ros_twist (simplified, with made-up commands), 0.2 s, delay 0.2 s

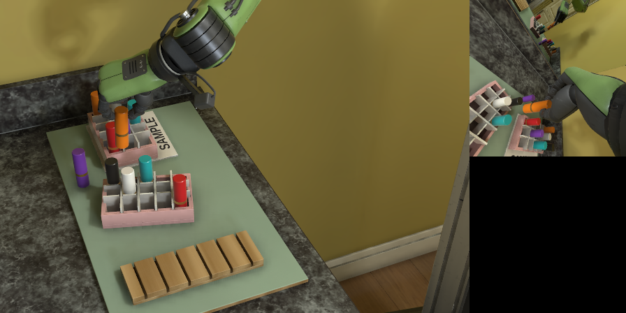R 344 -579 180, -27 -42 -87, 71 -70 12, 8, tips 15 29 125, 15 62 126, 6 44 67, -10 42 59. Base. Camera 1030 87 814, -66 -43 -61, -55 84 0

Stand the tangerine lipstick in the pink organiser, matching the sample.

twist: {linear: {x: 0.090, y: 0.035, z: -0.114}, angular: {x: 0.17, y: 0.10, z: 0.32}}
gripper: {position: 0.000}
thumb: {thumb_x: 0.000, thumb_y: 0.000, thumb_z: 0.000}
index: {index_x: 0.000, index_y: 0.000, index_z: 0.000}
middle: {middle_x: 0.000, middle_y: 0.000, middle_z: 0.000}
ring: {ring_x: 0.000, ring_y: 0.000, ring_z: 0.000}
cmd_vel: {linear: {x: 0.000, y: 0.000}, angular: {z: 0.00}}
